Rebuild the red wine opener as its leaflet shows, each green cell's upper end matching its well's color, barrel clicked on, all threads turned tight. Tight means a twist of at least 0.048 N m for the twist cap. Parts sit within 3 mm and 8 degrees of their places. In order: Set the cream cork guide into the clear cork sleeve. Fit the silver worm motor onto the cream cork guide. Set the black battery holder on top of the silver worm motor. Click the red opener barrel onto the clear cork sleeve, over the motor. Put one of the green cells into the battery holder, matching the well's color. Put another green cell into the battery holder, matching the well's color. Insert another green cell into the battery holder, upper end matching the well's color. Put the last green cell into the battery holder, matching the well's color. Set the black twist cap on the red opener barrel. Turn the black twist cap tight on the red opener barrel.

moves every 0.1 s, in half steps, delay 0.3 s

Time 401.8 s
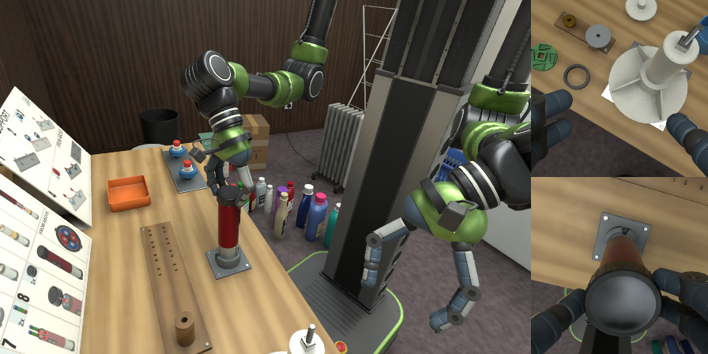C532 R487596379500600500433500574045t500470645i512532646m488532647e528554460 L549583311467585459422500562069t500544646i512457647m488457647e618557398

R500498500498560501500
R501498502498544501500
R501498502500534500500
R501498502500530500500
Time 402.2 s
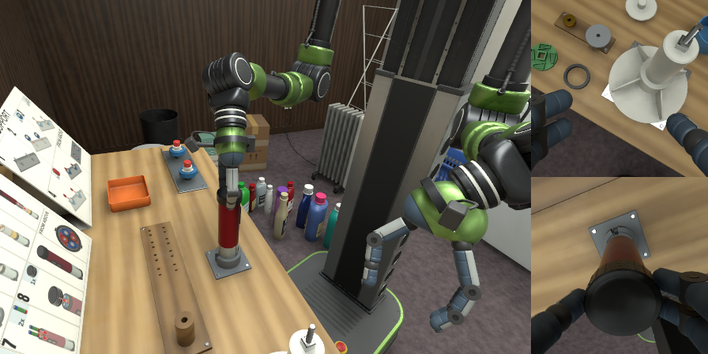C532 R487597379500600500487500599045t500470645i512532646m488532647e534556466 L549582311467585459422500562069t500544646i512457647m488457647e618557398

R501498502500528500500
R501498502498526501500
R501498502498528501500
R501498502500526500500
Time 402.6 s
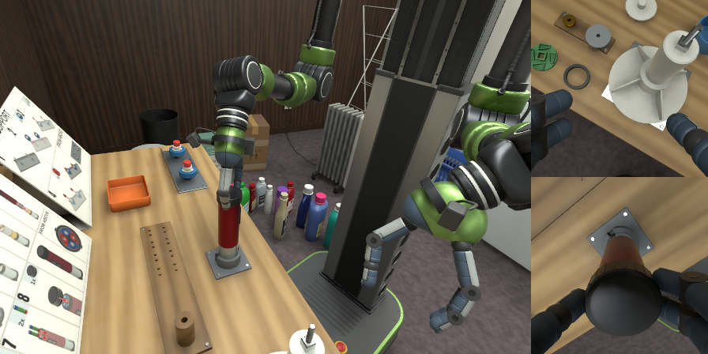C532 R487597379500600500511500599045t500470645i512532646m488532647e536556468 L549583311467585459422500562069t500544646i512457647m488457647e618557398

R501498502500520500500
R501498502500500500500
hold
hold
